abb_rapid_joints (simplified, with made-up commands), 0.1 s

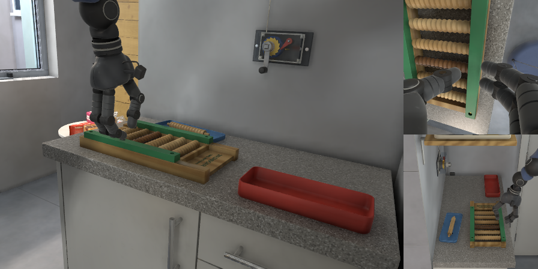R joints 150 12 -113 129 -41 25 -9, 500 135 84, 19 17 -97, -72 -65 -26, 30, tips 0 -27 175, 15 26 177, -15 26 177. Torso joints 452. Base. Camera 429 -602 291, 33 90 -29, 94 -33 7
MoveAbsJ [150.2,11.5,-112.8,128.6,-40.8,25.3,-8.6], v10, fine, tool0;
g_MoveTo 30.1;
Set_thumb [0.0,-27.0,175.2];
Set_index [15.2,25.5,177.0];
Set_middle [-15.2,25.5,177.0];
Set_torso [451.8];
Set_base [0.0,0.0,0.0];

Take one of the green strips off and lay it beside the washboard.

MoveAbsJ [149.2,9.9,-113.9,127.4,-40.7,26.8,-9.1], v150, fine, tool0;
g_MoveTo 34.3;
Set_thumb [0.0,-29.9,176.2];
Set_index [15.2,28.3,178.0];
Set_middle [-15.2,28.3,178.0];
